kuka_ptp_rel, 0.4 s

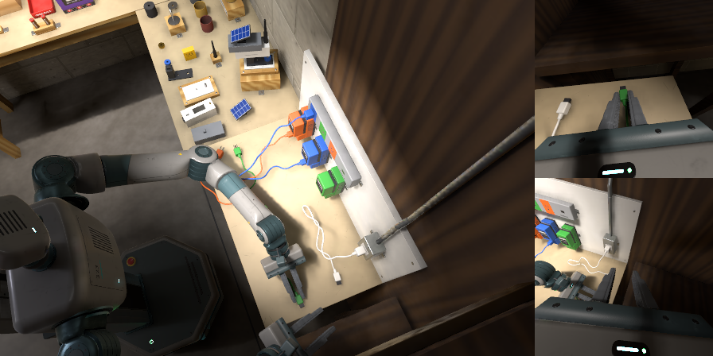R joints 95 75 -67 125 -104 73 40, 615 -377 316, 75 16 -64, 21 -98 -1, 39. L joints 63 2 -72 82 -106 53 -18, 599 -287 20, 4 -77 -64, -100 -6 0, 19. Torso joints 691. Base. Camera 522 -335 1278, 10 34 -93, 93 -37 -3

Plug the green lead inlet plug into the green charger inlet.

L: PTP_REL {A1 0.77, A2 0.22, A3 -0.23, A4 1.96, A5 -2.87, A6 0.81, A7 5.33}
L: GRIP(0.0)
